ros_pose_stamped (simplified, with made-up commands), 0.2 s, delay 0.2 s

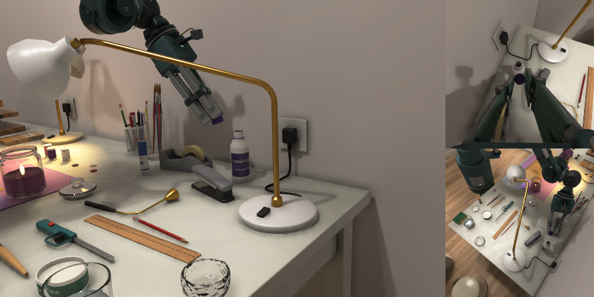R 809 519 186, 50 -25 -83, -44 -90 1, 28. Camera 767 -472 363, 6 96 -27, 99 -8 -6
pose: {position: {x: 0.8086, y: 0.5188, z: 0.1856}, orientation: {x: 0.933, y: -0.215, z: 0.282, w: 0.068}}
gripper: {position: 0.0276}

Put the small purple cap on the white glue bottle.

pose: {position: {x: 0.8151, y: 0.5182, z: 0.1865}, orientation: {x: 0.933, y: -0.196, z: 0.294, w: 0.070}}
gripper: {position: 0.0158}
